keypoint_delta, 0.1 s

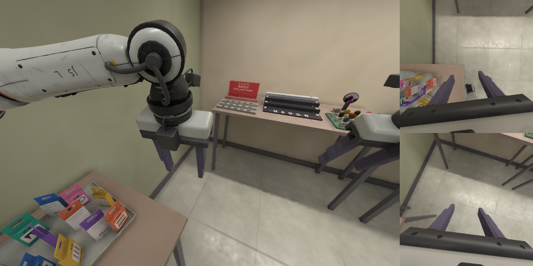R 385 264 261, 11 91 39, 96 0 -27, 73. L -38 261 236, 4 99 17, 97 0 -25, 74. Base. Head 2 33. Camera 585, 0 55 84, 100 0 0

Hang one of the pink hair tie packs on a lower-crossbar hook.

R499500500501500500501500500 L500500500 B500500556
